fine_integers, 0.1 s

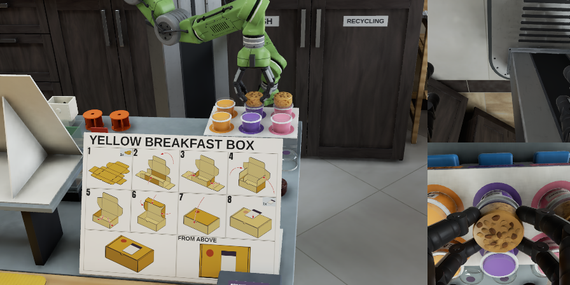R 409 -102 904, 6 -6 -100, 69 73 0, 34, tips 18 -26 146, 18 25 146, -18 25 146, -18 -26 146. L 77 189 598, -25 0 -97, 0 -100 0, 126, tips 18 74 147, 18 -74 147, -18 -74 147, -18 74 147. Base. Camera 1596 -1004 1604, -73 47 -50, 56 83 -5
40915,-10194,90417,11343,28458,-459,3448,1845,-2555,14605,1842,2494,14585,-1842,2499,14579,-1842,-2579,14583,7665,18921,59837,31160,51,-3981,12610,1842,7400,14657,1842,-7408,14654,-1842,-7407,14654,-1842,7408,14653,0,0,0

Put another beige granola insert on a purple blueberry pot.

40898,-10260,90393,11345,28456,-460,1979,1834,-1589,14278,1942,1194,14185,-1742,1199,14179,-1742,-1179,14183,7676,18903,59841,31163,52,-3978,12610,1842,7402,14657,1842,-7409,14653,-1842,-7409,14653,-1842,7409,14653,-2,-3,-5
